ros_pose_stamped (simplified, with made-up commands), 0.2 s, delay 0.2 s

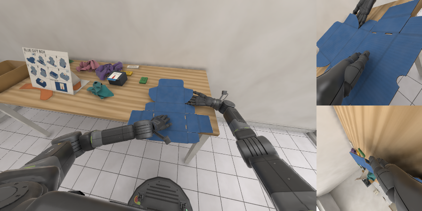R 646 -110 921, 7 78 62, 40 54 -74, 30, tips 56 103 74, 27 144 97, 4 153 102, -17 146 96, -38 127 79. L 401 59 783, 4 -1 -100, -93 36 -4, 31, tips 56 -104 74, 26 -143 97, 1 -156 99, -18 -144 98, -39 -120 89. Base. Head 10 45. Camera 101 12 1358, 66 12 -74, 17 -99 -1
right_pose: {position: {x: 0.6459, y: -0.1097, z: 0.9214}, orientation: {x: -0.433, y: -0.058, z: -0.201, w: 0.877}}
right_gripper: {position: 0.0299}
right_thumb: {thumb_x: 0.0560, thumb_y: 0.1035, thumb_z: 0.0741}
right_index: {index_x: 0.0269, index_y: 0.1438, index_z: 0.0967}
right_middle: {middle_x: 0.0043, middle_y: 0.1531, middle_z: 0.1024}
right_ring: {ring_x: -0.0165, ring_y: 0.1465, ring_z: 0.0960}
right_little: {little_x: -0.0379, little_y: 0.1268, little_z: 0.0790}
left_pose: {position: {x: 0.4013, y: 0.0593, z: 0.7833}, orientation: {x: -0.566, y: 0.824, z: -0.014, w: 0.013}}
left_gripper: {position: 0.0307}
left_thumb: {thumb_x: 0.0558, thumb_y: -0.1036, thumb_z: 0.0744}
left_index: {index_x: 0.0259, index_y: -0.1428, index_z: 0.0969}
left_middle: {middle_x: 0.0011, middle_y: -0.1557, middle_z: 0.0989}
left_ring: {ring_x: -0.0183, ring_y: -0.1445, ring_z: 0.0975}
left_little: {little_x: -0.0392, little_y: -0.1198, little_z: 0.0891}
base: {forward: 0.0000, left: 0.0000, turn_left: 0.000}
head: {pan: 0.168, tilt: 0.781}

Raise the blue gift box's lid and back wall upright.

right_pose: {position: {x: 0.5937, y: -0.0899, z: 0.9422}, orientation: {x: -0.403, y: -0.267, z: -0.198, w: 0.852}}
right_gripper: {position: 0.0296}
right_thumb: {thumb_x: 0.0557, thumb_y: 0.1032, thumb_z: 0.0749}
right_index: {index_x: 0.0269, index_y: 0.1437, index_z: 0.0968}
right_middle: {middle_x: 0.0043, middle_y: 0.1529, middle_z: 0.1025}
right_ring: {ring_x: -0.0174, ring_y: 0.1453, ring_z: 0.0957}
right_little: {little_x: -0.0419, little_y: 0.1218, little_z: 0.0850}
left_pose: {position: {x: 0.3987, y: 0.0598, z: 0.7760}, orientation: {x: -0.561, y: 0.828, z: 0.006, w: -0.003}}
left_gripper: {position: 0.0156}
left_thumb: {thumb_x: 0.0557, thumb_y: -0.1033, thumb_z: 0.0749}
left_index: {index_x: 0.0269, index_y: -0.1413, index_z: 0.0995}
left_middle: {middle_x: 0.0081, middle_y: -0.1473, middle_z: 0.1086}
left_ring: {ring_x: -0.0173, ring_y: -0.1437, ring_z: 0.0993}
left_little: {little_x: -0.0400, little_y: -0.1228, little_z: 0.0852}
base: {forward: -0.0001, left: 0.0001, turn_left: 0.000}
head: {pan: 0.165, tilt: 0.780}
